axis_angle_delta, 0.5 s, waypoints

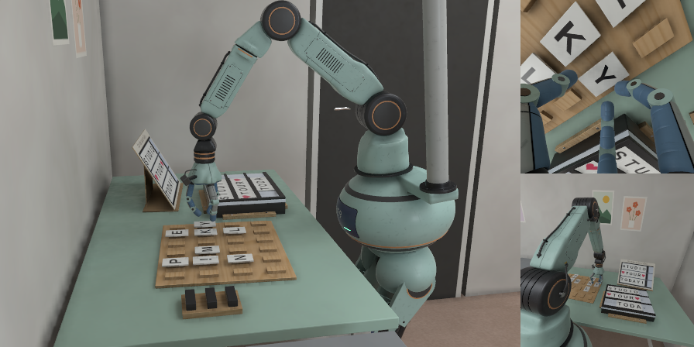R 470 -72 52, 1 1 -100, 31 -95 0, 42, tips 0 -48 147, 17 10 147, -16 10 146. Base. Camera 612 1329 541, -20 -94 -26, -98 21 0

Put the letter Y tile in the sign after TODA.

position: 0.1 -0.3 0.0; rotation: 0.01 0.01 -1.00 19.3; gripper: 4.1; thumb: 0.0 0.0 0.0; index: 0.0 0.0 0.0; middle: 0.0 0.0 0.0
base: 0.0 0.0 0.0
